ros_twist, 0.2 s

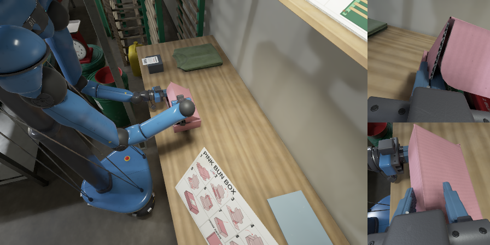R 514 -17 176, 5 77 -64, 100 -6 1, 48. L 525 133 110, 99 0 -10, 1 -100 4, 6. Base. Camera 324 -714 970, 18 57 -81, 95 -31 -1

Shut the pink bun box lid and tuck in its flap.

right_twist: {linear: {x: 0.017, y: -0.002, z: -0.013}, angular: {x: -0.15, y: -0.65, z: -0.04}}
right_gripper: {position: 0.036}
left_twist: {linear: {x: 0.000, y: 0.000, z: 0.000}, angular: {x: 0.00, y: 0.00, z: 0.00}}
left_gripper: {position: 0.000}
cmd_vel: {linear: {x: 0.000, y: 0.000}, angular: {z: 0.00}}
